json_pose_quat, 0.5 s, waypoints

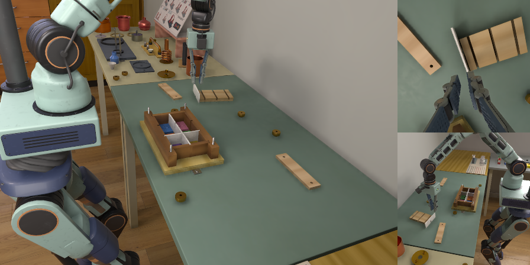R 513 274 98, -1 -1 -100, 97 -26 -1, 16. Base. Camera 39 -813 564, 36 78 -51, 92 -38 6
{"arm": {"position": [0.513, 0.274, 0.098], "rotation": [0.001, 0.794, 0.608, -0.008], "gripper": 0.016}, "base": [0.000, 0.000, 0.000]}

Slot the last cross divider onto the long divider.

{"arm": {"position": [0.525, 0.291, 0.082], "rotation": [0.002, 0.769, 0.639, -0.002]}}
